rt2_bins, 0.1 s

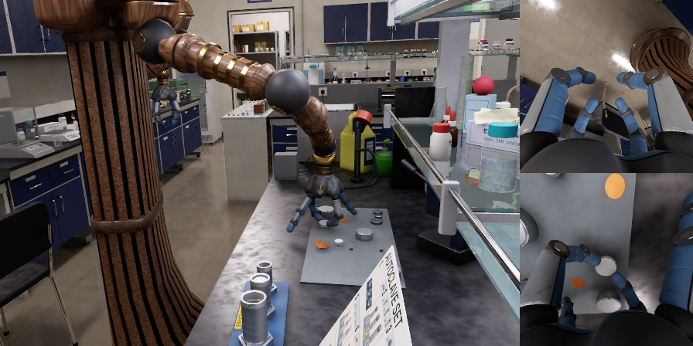R 581 -165 21, 0 0 -100, -46 89 0, 34, tips 0 -27 163, 142 0 161, 0 27 163, -137 0 165. L -55 637 283, 0 0 -100, 90 -43 0, 60, tips 0 40 179, 39 0 178, 0 -39 178, -39 0 178. Base. Camera 307 -1538 606, 4 96 -27, 100 -6 -4

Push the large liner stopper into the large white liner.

0 128 127 133 128 128 128 230 128 130 127 125 128 130 128 126 128 129 128 128 128 128 128 128 128 128 177 128 128 128 128 128 128 128 128 128 128 128 128 128 128 128
